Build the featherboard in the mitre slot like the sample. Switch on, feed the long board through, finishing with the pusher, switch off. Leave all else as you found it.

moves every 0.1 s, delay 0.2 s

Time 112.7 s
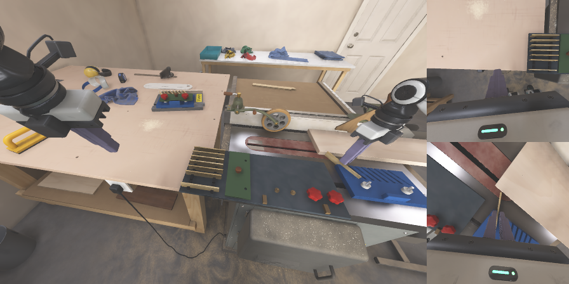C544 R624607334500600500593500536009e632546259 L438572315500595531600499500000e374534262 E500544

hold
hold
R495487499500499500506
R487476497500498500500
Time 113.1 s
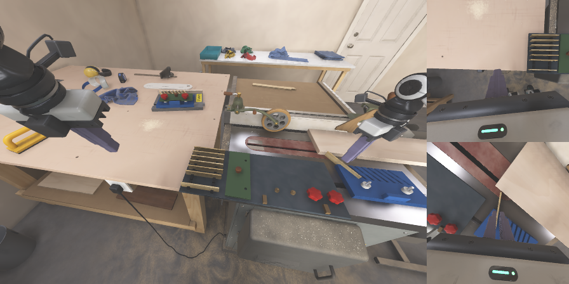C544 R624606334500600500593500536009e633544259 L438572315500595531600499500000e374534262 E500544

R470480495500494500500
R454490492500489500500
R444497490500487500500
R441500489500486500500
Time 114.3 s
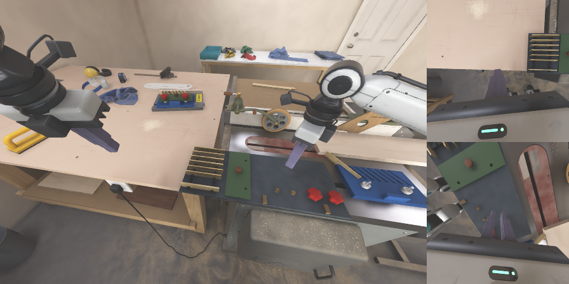C544 R562598322500600500565500576015e622545275 L438572315500595531600499500000e374535262 E500544

R439499489500486501500
R439500489500486501500
R440500489500487501500
R440500489500487501500e451496523
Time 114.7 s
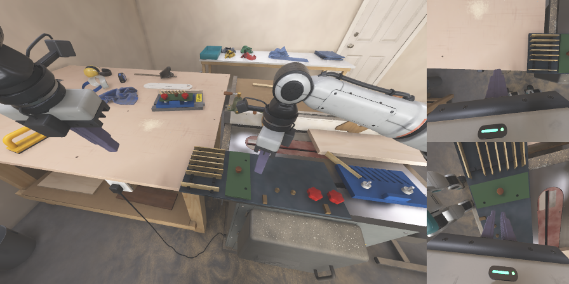C544 R536598317500600500548500588015e607545289 L438572315500595531600499500000e375534262 E500544

R440500489500486501500
R441500489500486501500
R444500490500487500500
R451502492501489500500
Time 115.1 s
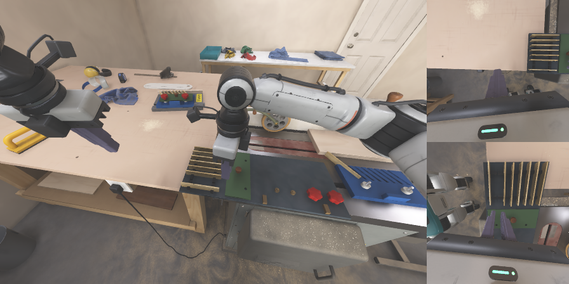C544 R509598312500600500528500596015e585544300 L438572315500595531600500501000e375534262 E500544

R469508495501493501500
R487514498
R498511500
R500504500
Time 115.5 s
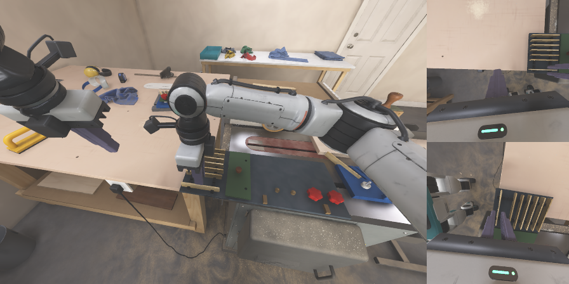C544 R492600309501600500515500599015e566544303 L438572315500595531600499500000e375534262 E500544

hold
hold
hold
hold
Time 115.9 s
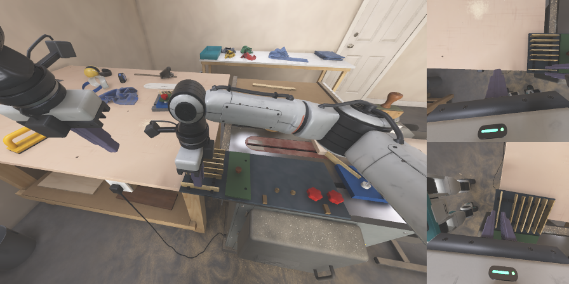C544 R491602309500600500515500599015e565546303 L438572315500595531600499500000e375534262 E500544

hold
R500509501
R499518502499500500500
R499521502
R499519501
R500512500
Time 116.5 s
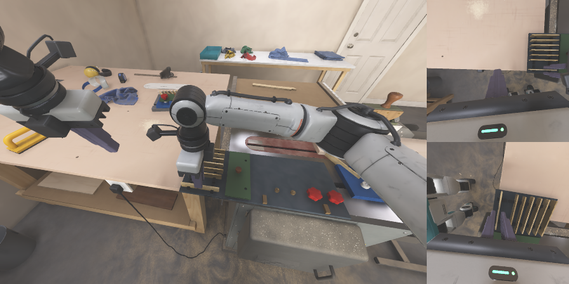C544 R491606309500600500515500599015e565548303 L438572315500595531600499500000e374534262 E500544

hold
hold
hold
R500499500500501500485
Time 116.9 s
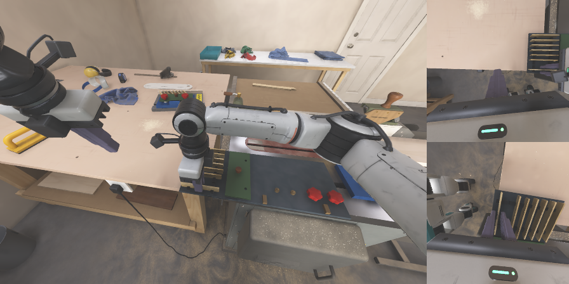C544 R491611309500600499515501599015e566551302 L438572315500595531600499500000e374534262 E500544

hold
hold
hold
hold
hold
